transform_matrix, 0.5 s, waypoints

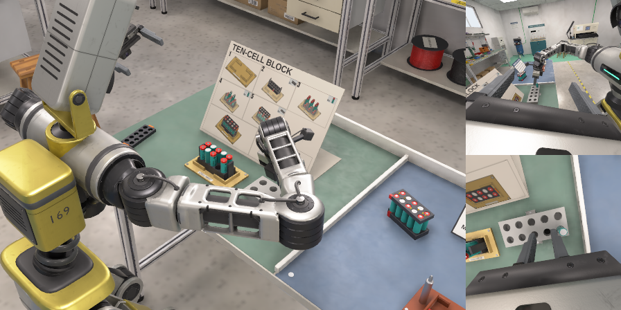R 443 -274 106, 31 -1 -95, -3 -100 0, 29. L 338 126 371, 3 -100 -7, -94 0 -33, 110. Base. Camera -387 -854 996, 58 53 -62, 68 -74 0
right matrix: 0.952 -0.032 0.306 0.443 -0.032 -0.999 -0.007 -0.274 0.306 -0.003 -0.952 0.106; gripper: 0.029
left matrix: -0.331 -0.943 0.027 0.338 -0.074 -0.002 -0.997 0.126 0.941 -0.332 -0.069 0.371; gripper: 0.110
base: 0.000 0.000 0.000

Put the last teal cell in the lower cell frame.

right matrix: 0.951 -0.035 0.307 0.441 -0.034 -0.999 -0.009 -0.317 0.307 -0.002 -0.952 0.103
